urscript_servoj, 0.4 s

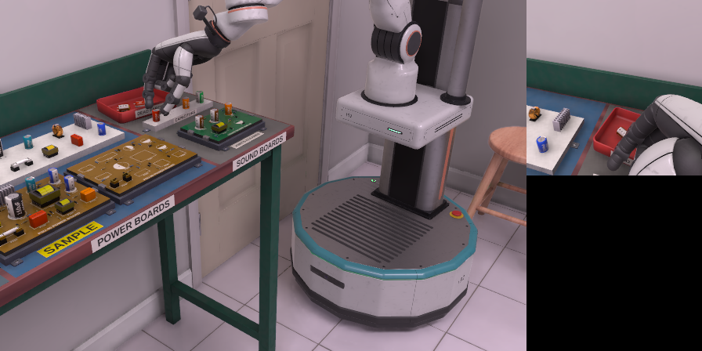R joints 2 27 85 -66 55 109, 809 -147 874, 50 2 -86, 7 -100 2, 15, tips 21 40 177, 22 92 178, 9 62 105, -14 57 94, -30 55 84. Torso joints 318. Camera 1552 881 1377, -64 -60 -48, -69 72 1
servoj([0.0357, 0.4745, 1.4801, -1.1478, 0.9515, 1.9081])
rq_move(227)
set_thumb([0.021, 0.040, 0.177])
set_index([0.022, 0.092, 0.178])
set_middle([0.009, 0.062, 0.105])
set_ring([-0.014, 0.057, 0.094])
set_little([-0.030, 0.055, 0.084])
set_torso([0.318])

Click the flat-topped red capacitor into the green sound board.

servoj([0.0499, 0.5064, 1.3257, -1.0383, 1.0683, 1.4963])
rq_move(212)
set_thumb([0.021, 0.033, 0.177])
set_index([0.021, 0.099, 0.178])
set_ring([-0.014, 0.058, 0.093])
